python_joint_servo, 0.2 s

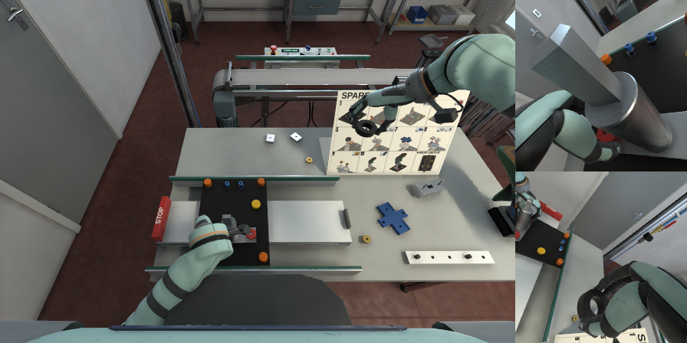R joints 47 72 -38 105 118 -74 -3, 459 -252 341, 0 0 -100, 50 87 0, 38, tips 13 13 104, 18 63 105, 3 64 105. L joints -8 10 -41 119 8 -116 112, 292 128 91, 0 -7 -100, -78 -62 5, 29, tips 13 -18 104, 20 -60 105, 5 -60 106. Torso joints 377. Base. Head 0 54. Camera 74 -2 717, 57 0 -82, 0 -100 0
right.servo_j([0.822, 1.264, -0.668, 1.836, 2.068, -1.295, -0.050])
right.gripper.move(0.038)
right.move_thumb(0.013, 0.013, 0.104)
right.move_index(0.018, 0.063, 0.105)
right.move_middle(0.003, 0.064, 0.105)
left.servo_j([-0.132, 0.166, -0.710, 2.078, 0.135, -2.028, 1.960])
left.gripper.move(0.029)
left.move_thumb(0.013, -0.018, 0.104)
left.move_index(0.020, -0.060, 0.105)
left.move_middle(0.005, -0.060, 0.106)
torso.move(0.377)
base.move(0.000, 0.000, 0.000)
head.move(0.001, 0.948)

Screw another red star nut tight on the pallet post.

right.servo_j([0.824, 1.264, -0.669, 1.839, 2.066, -1.296, -0.045])
right.gripper.move(0.024)
right.move_thumb(0.014, 0.030, 0.101)
right.move_index(0.017, 0.053, 0.103)
right.move_middle(0.004, 0.058, 0.103)
left.servo_j([-0.140, 0.145, -0.704, 2.069, 0.115, -2.045, 1.977])
left.gripper.move(0.022)
left.move_thumb(0.013, -0.022, 0.104)
left.move_index(0.020, -0.057, 0.105)
left.move_middle(0.005, -0.056, 0.105)
